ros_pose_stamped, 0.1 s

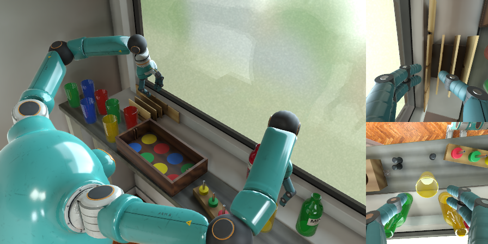R 449 -427 1110, -1 0 -100, -5 100 0, 69, tips 0 -44 146, 12 43 147, -12 43 147. L 546 264 1062, 25 2 -97, -97 -4 -25, 30, tips 0 29 146, 12 -17 147, -12 -17 147. Base. Camera -138 -776 1868, 49 61 -62, 77 -64 -1
right_pose: {position: {x: 0.4490, y: -0.4265, z: 1.1097}, orientation: {x: 0.024, y: -1.000, z: 0.002, w: 0.004}}
right_gripper: {position: 0.0694}
right_thumb: {thumb_x: 0.0000, thumb_y: -0.0440, thumb_z: 0.1457}
right_index: {index_x: 0.0115, index_y: 0.0425, index_z: 0.1465}
right_middle: {middle_x: -0.0115, middle_y: 0.0425, middle_z: 0.1465}
left_pose: {position: {x: 0.5464, y: 0.2641, z: 1.0625}, orientation: {x: -0.716, y: 0.686, z: -0.086, w: 0.095}}
left_gripper: {position: 0.0295}
left_thumb: {thumb_x: 0.0000, thumb_y: 0.0291, thumb_z: 0.1460}
left_index: {index_x: 0.0115, index_y: -0.0175, index_z: 0.1469}
left_middle: {middle_x: -0.0115, middle_y: -0.0175, middle_z: 0.1469}
base: {forward: 0.0000, left: 0.0000, turn_left: 0.000}

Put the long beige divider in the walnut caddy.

right_pose: {position: {x: 0.4490, y: -0.4260, z: 1.1095}, orientation: {x: 0.024, y: -1.000, z: 0.004, w: 0.004}}
right_gripper: {position: 0.0700}
right_thumb: {thumb_x: 0.0000, thumb_y: -0.0446, thumb_z: 0.1456}
right_index: {index_x: 0.0115, index_y: 0.0421, index_z: 0.1465}
right_middle: {middle_x: -0.0115, middle_y: 0.0421, middle_z: 0.1465}
left_pose: {position: {x: 0.5460, y: 0.2643, z: 1.0621}, orientation: {x: -0.716, y: 0.686, z: -0.087, w: 0.092}}
left_gripper: {position: 0.0144}
left_thumb: {thumb_x: 0.0000, thumb_y: 0.0161, thumb_z: 0.1460}
left_index: {index_x: 0.0115, index_y: -0.0139, index_z: 0.1462}
left_middle: {middle_x: -0.0115, middle_y: -0.0139, middle_z: 0.1462}
base: {forward: -0.0002, left: -0.0002, turn_left: 0.000}
